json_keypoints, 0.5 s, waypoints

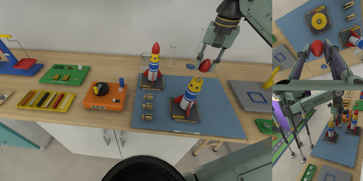R 675 -197 239, 0 0 -100, 38 92 0, 36. Base. Camera 234 11 538, 67 10 -74, 14 -99 0
{"arm": {"points": [674.9, -197.0, 359.3, 663.8, -223.2, 239.4, 685.2, -171.2, 239.2]}, "base": [0.0, 0.0, 0.000]}

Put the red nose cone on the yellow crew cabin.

{"arm": {"points": [620.6, -170.5, 384.5, 625.1, -193.8, 264.4, 612.6, -146.3, 264.8]}}
